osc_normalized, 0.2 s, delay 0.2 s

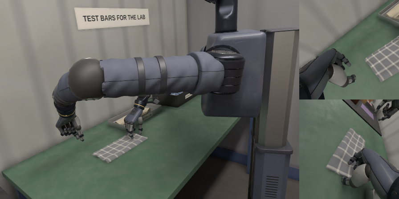R 477 -126 15, 0 2 -100, 43 90 2, 26, tips 15 17 125, 15 74 125, 7 43 74, -10 40 66, -21 39 60. L 617 138 134, -24 -6 -97, -85 50 17, 16, tips 15 -25 124, 15 -69 125, 6 -43 74, -10 -40 66, -22 -39 59. Base. Camera 82 809 530, 29 -90 -31, -96 -28 -9

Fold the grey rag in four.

[0.000, 0.000, 0.000, 0.000, 0.000, 0.000, 0.67, 0.000, 0.013, 0.001, 0.000, -0.014, 0.001, 0.000, 0.000, 0.000, 0.000, 0.000, 0.000, 0.000, 0.000, 0.000, 0.000, 0.000, 0.000, 0.000, 0.000, 0.000, 0.67, 0.000, 0.000, 0.000, 0.000, 0.000, 0.000, 0.000, 0.000, 0.000, 0.000, 0.000, 0.000, 0.000, 0.000, 0.000, 0.000, 0.000, 0.000]
